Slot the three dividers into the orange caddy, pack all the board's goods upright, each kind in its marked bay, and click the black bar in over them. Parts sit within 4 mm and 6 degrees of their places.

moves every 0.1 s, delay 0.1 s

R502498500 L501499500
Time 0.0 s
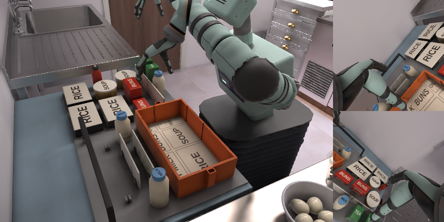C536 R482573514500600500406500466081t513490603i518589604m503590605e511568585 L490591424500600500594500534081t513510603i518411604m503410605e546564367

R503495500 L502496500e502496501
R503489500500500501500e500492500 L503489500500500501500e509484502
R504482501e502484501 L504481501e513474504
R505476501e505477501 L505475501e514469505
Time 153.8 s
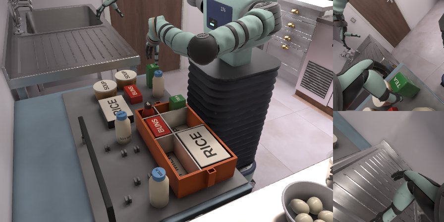C536 R424600596500600499406500466081t513478596i518601597m503601598e503544651 L483624522500600499543499410060t513497604i518425605m503424606e527576437

L501499501
hold
hold
L501500499
L501502499
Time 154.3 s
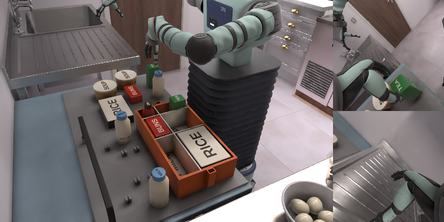C536 R424600596500600499406500466081t513478596i518601597m503601598e503544651 L482624523500600500543500410060t513497604i518425605m503424606e526577437

L501506499
L501509499
L502511500
L502512500
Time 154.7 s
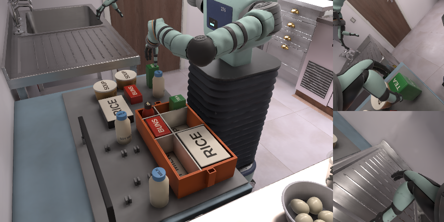C536 R424600596500600499406500466081t513478596i518601597m503601598e503544651 L482628522500600500543500410060t513497604i518425605m503424606e527580437

L501513499
L501512499
L502508500
L502504500
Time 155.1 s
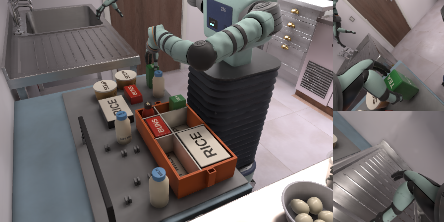C536 R424600596500600499406500466081t513478596i518601597m503601598e503544651 L482634522500600500543500410060t513497604i518425605m503424606e527583438

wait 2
L501499500
hold
Lt500497500i500502500m500503500
Lt500495500i500504500m500505500
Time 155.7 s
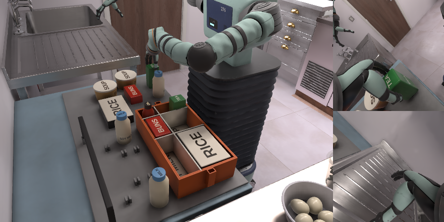C536 R424600596500600499406500466081t513478596i518601597m503601598e503544651 L482635523500600500543500410060t513497604i518425605m503424606e527584438

Lt500495500i500504500
Lt500495500i500504500m500505500
Lt500495500i500505500m500505500
Lt500495500m500505500
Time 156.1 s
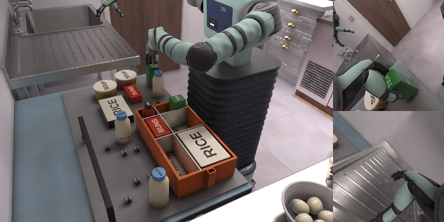C536 R424600596500600499406500466081t513478596i518601597m503601598e503544651 L482635523500600500543500410049t513491604i517429605m503430606e527584438

Lt500495500i500505500m500505500
Lt500496500i500505500m500506500
Lt500501500i500505500m500501500
Lt500496500i500502500m500502499
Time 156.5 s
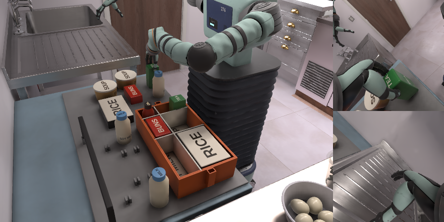C536 R424600596500600499406500466081t513478596i518601597m503601598e503544651 L482635523500600500543500410042t513489605i517435606m503435606e527584438

Lt501485498i500507499m500504498
Lt502476495i500513498m500508498
L502497499t502475494i500515497m500509498
L502491499t502475493i500517496m500511497
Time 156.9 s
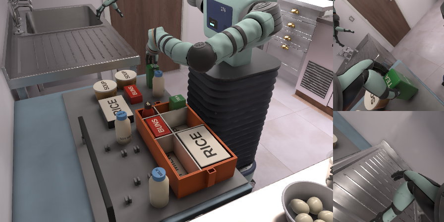C536 R424600596500600499406500466081t513478596i518601597m503601598e503544651 L482635522500600500543500410039t513486604i518435606m503435605e527584438

L501483500t501475494
L501469500
L502457500m501510498
L502451500
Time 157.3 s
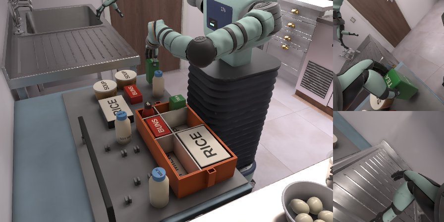C536 R424600596500600499406500466081t513478596i518601597m503601598e503544651 L482623522500600500543500410039t513486605i518436605m503435605e526576437

L502449500
L501449499
L502451496
L503457489
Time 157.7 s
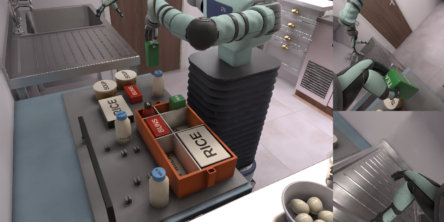C536 R424600596500600499406500466081t513478596i518601597m503601598e503544651 L482601522500600500543500410039t513486605i518436605m504435606e526561436

L505463480
L508472468
L510481457
L511490448t503474493
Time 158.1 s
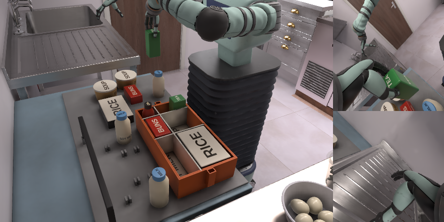C536 R424600596500600499406500466081t513478596i518601597m503601598e503544651 L485589509499600500543500410039t513486605i518436605m504435606e535555427

L512496442
L513502440
L513507440
L513511441
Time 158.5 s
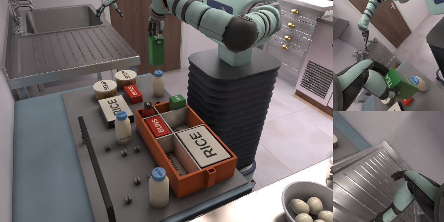C536 R424600596500600499406500466081t513478596i518601597m503601598e503544651 L490590483499600500543501410039t513486605i518436605m504435606e552559414

L513514441
L512518442
L512520445
L510519453
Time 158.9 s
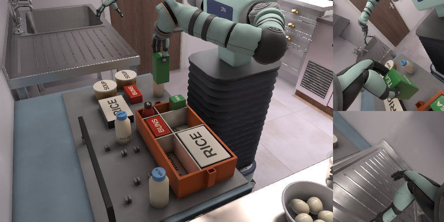C536 R424600596500600499406500466081t513478596i518601597m503601598e503544651 L495598458499600501543501410039t514486605i518436605m504435606e569563408

L508515463
L506510475
L505505485
L503501493
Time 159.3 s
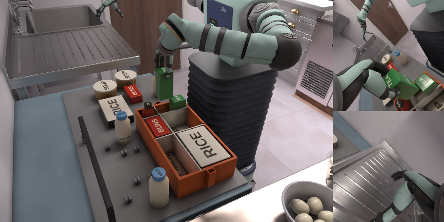C536 R424600596500600499406500466081t513478596i518601597m503601598e503544651 L497603446500600500543500410039t514486605i518436605m504435606e575566406

hold
hold
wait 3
L501499501
hold
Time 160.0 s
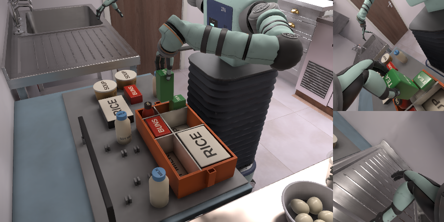C536 R424600596500600499406500466081t513478596i518601597m503601598e503544651 L497603446500600500543500410039t514486605i518436605m504435606e575566406

hold
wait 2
L501499501
L501501501500500501500
L501505500
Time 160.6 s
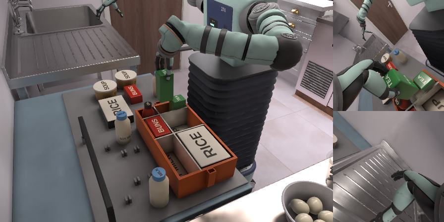C536 R424600596500600499406500466081t513478596i518601597m503601598e503544651 L497604446499600500543500410039t514486605i518436605m504435606e575566406

L501512500
L500519500
L501524500499500501500
L501526500
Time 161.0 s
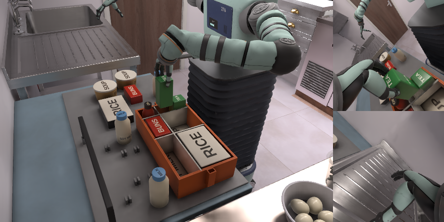C536 R424600596500600499406500466081t513478596i518601597m503601598e503544651 L497613446499600499543500410039t514486605i518436605m504435606e575570406

L502526500
L502526500
L501526501
L501525501500500500500
